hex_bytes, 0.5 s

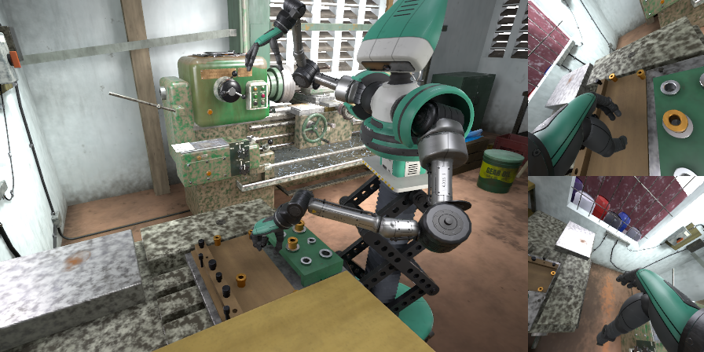R 4 97 1168, 0 100 0, -99 0 -11, 96, tips 15 -12 123, 21 106 124, 4 106 125, -13 107 122, -28 104 102. L 10 587 751, 1 100 0, 85 0 -52, 37, tips 14 -21 124, 24 -73 125, 7 -74 126, -10 -40 65, -22 -40 57. Base. Camera 683, 0 42 91, 100 1 0

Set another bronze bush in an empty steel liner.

8008008008008008000008008008008008008008008008008008008008008008003FB6759638027FF77C9CB80080080080080080080080080080080080080880D81B800800800
